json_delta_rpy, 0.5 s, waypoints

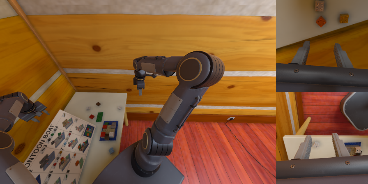R 362 -379 1034, 0 0 -100, -78 63 0, 43. L 695 219 947, 20 7 -98, -34 94 0, 51. Base. Camera 31 -55 1525, 50 -46 -73, -68 -74 0

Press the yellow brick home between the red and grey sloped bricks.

{"right": {"position": {"x": 0.4, "y": 0.1, "z": 0.0}, "rotation": {"roll": -0.1, "pitch": -0.1, "yaw": 0.6}}, "left": {"position": {"x": -26.4, "y": 78.3, "z": -63.0}, "rotation": {"roll": 1.0, "pitch": -1.8, "yaw": 9.4}}, "base": {"forward": 0.0, "left": 0.2, "turn_left": 0.0}}
